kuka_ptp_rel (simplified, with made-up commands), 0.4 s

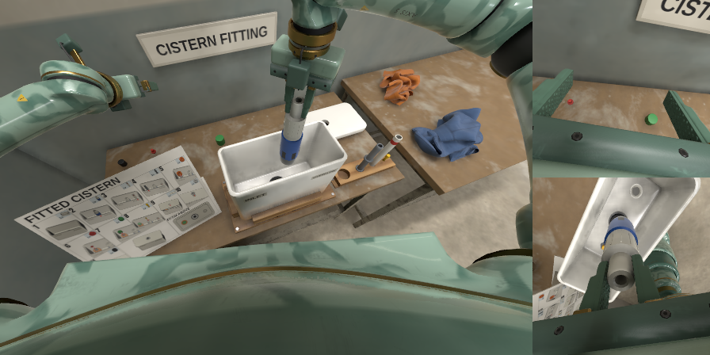R joints 99 29 -82 108 139 -122 -29, 417 -97 422, 1 0 -100, -50 -86 0, 27. L joints 67 61 -69 112 49 -77 -90, 588 334 369, 81 13 -57, 16 -99 0, 110. Torso joints 405. Base. Camera 109 -5 693, 47 -4 -88, -8 -100 0

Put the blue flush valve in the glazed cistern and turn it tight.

R: PTP_REL {A1 -13.79, A2 -2.84, A3 -0.50, A4 -0.26, A5 -16.27, A6 4.27, A7 -1.42}
R: GRIP(0.0)
L: PTP_REL {A1 -0.07, A2 0.01, A3 -0.02, A4 -0.03, A5 -0.10, A6 0.09, A7 0.01}
